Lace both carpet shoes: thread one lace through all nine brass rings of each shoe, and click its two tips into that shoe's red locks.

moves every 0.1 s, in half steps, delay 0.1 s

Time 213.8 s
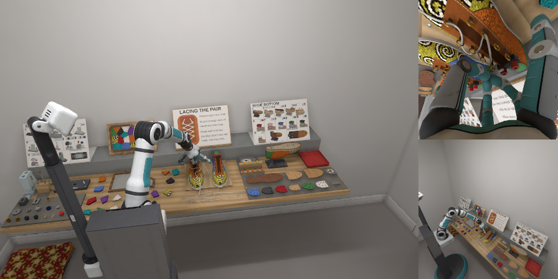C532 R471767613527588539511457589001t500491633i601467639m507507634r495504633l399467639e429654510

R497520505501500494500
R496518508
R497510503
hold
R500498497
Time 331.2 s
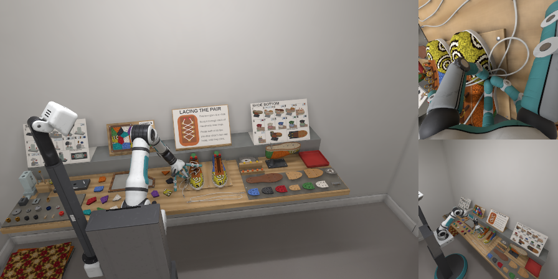C532 R455792597554584496459531586007t500489633i613463629m507509633r493510633l387464629e417667527

Rt500505500m496496500r503496500
Rt500505499m495495501r504495500
Rt500506499m494494500r504494501
Rt500506499m494494498r505494499
Rt500501498m494494497r506493498
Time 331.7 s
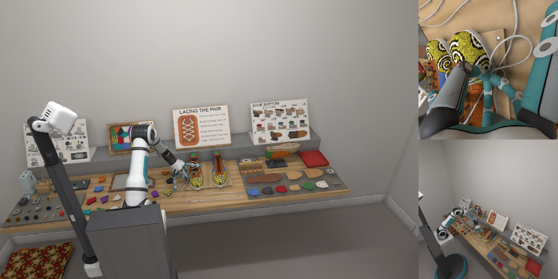C532 R454792597554584496459531586000t500494635i613463629m506505637r495506637l387464629e417667527

Rt500504496m495496496r504496496
Rt500508493i496501503m492494494r506493494l502500502
Rt500512491i494502505m491493492r507492492l505502505
Rt500512490i494502505m490492491r508491492l507502506
Rt500512490i494502505l507502506
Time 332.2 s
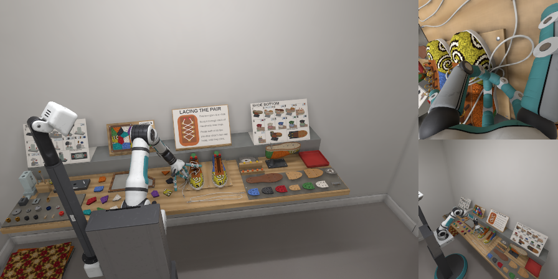C532 R455792597554584496459531586000t500493635i608465633m506503637r495505636l391465633e417667527

R500496500i494502505l506502505
R496492501i494502504l506502505
R491488502t500511491i494502504m491493492r507492492
R488488502t500508493i494502504m493495494r506494494l504501503
R493492501t500507494i493502504r505494495l502501501
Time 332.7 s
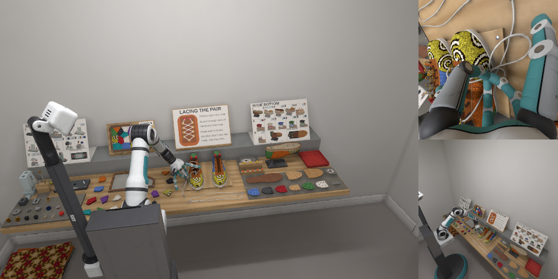C532 R453790597554584495459531586000t500493635i600468639m506503637r495505637l399467639e416666527

Ri493502504
Ri494502503l499500499
hold
hold
hold
R494494502501500504500
